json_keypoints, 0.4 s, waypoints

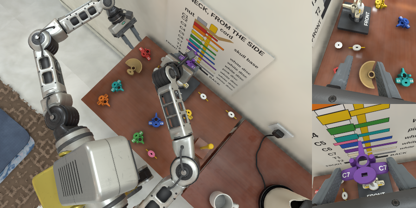R 555 178 291, 68 23 -70, 32 -95 0, 79. L 443 408 187, 19 -66 -73, -96 -27 0, 40. Base. Camera 263 -67 1117, 12 19 -97, 86 -52 0
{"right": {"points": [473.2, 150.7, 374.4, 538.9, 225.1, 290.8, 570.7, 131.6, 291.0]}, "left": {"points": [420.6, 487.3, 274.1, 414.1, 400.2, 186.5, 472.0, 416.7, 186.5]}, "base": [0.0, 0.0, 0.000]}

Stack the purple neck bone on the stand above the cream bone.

{"right": {"points": [472.5, 150.2, 239.5, 540.5, 217.9, 155.9, 567.8, 137.7, 156.0]}}
